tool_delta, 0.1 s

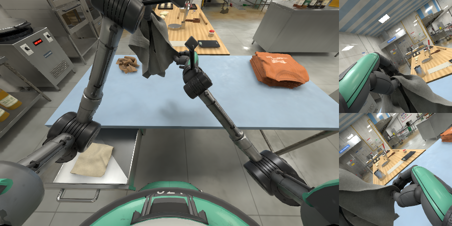R 27 236 471, -65 25 72, 73 -8 68, 0, tips 16 44 122, 21 58 125, 4 55 124, -13 53 122, -28 55 109. L -67 98 468, 6 68 73, 10 72 -68, 1, tips 16 -43 122, 22 -59 125, 5 -58 125, -13 -54 121, -27 -56 109. Base. Head 0 48. Camera 1333, 0 80 61, 100 0 0

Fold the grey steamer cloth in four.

R505508492502498493500t501509497i499493497m500498499r500500500l500500500 L495503503499505496499t500491497i499509497m500504498r500500500l500500500 B500500500
